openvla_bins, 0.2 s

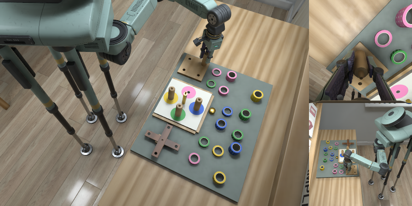R 247 -218 1116, 0 48 88, 31 83 -46, 26. Base. Camera 1819, 0 -48 -88

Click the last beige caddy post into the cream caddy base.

127 123 117 128 128 128 1 128 128 128
